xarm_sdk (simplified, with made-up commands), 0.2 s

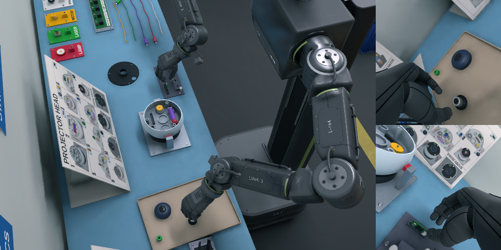R 403 -167 64, 7 0 -100, 100 1 7, 12, tips 13 27 104, 20 51 105, 6 52 105, -9 34 55, -18 33 50. L 457 355 66, -1 16 -99, -100 -8 0, 15, tips 13 -20 104, 13 -59 105, 5 -36 62, -9 -34 55, -18 -33 50. Base. Camera 598 774 1202, -15 -53 -83, -96 28 0
right.set_servo_cartesian([403.2, -166.9, 63.7, 175.8, 0.0, 90.3])
right.set_gripper_position(130)
right.move_thumb(12.8, 26.6, 104.4)
right.move_index(19.6, 51.4, 105.0)
right.move_middle(5.8, 51.6, 105.3)
right.move_ring(-8.6, 33.7, 55.3)
right.move_little(-18.2, 32.9, 49.9)
left.set_servo_cartesian([457.0, 355.1, 66.0, -179.9, 9.5, -85.1])
left.set_gripper_position(155)
left.move_thumb(12.9, -20.3, 104.2)
left.move_index(13.0, -58.9, 105.0)
left.move_middle(5.5, -36.4, 62.1)
left.move_ring(-8.5, -33.7, 55.5)
left.move_little(-17.7, -32.8, 49.6)
base.move(0.0, 0.0, 0.0)

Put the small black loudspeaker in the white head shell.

right.set_servo_cartesian([403.1, -167.1, 63.8, 175.8, -0.1, 90.3])
right.set_gripper_position(126)
right.move_thumb(12.1, 26.4, 104.3)
right.move_index(19.6, 51.4, 105.9)
right.move_middle(5.8, 51.6, 105.4)
right.move_ring(-8.7, 34.0, 54.8)
right.move_little(-18.0, 32.8, 49.9)
left.set_servo_cartesian([457.3, 360.5, 58.9, -179.8, 9.8, -85.1])
left.set_gripper_position(153)
left.move_thumb(12.9, -20.1, 104.2)
left.move_index(12.9, -58.6, 105.0)
left.move_middle(5.5, -36.4, 62.2)
left.move_little(-17.3, -32.8, 49.6)
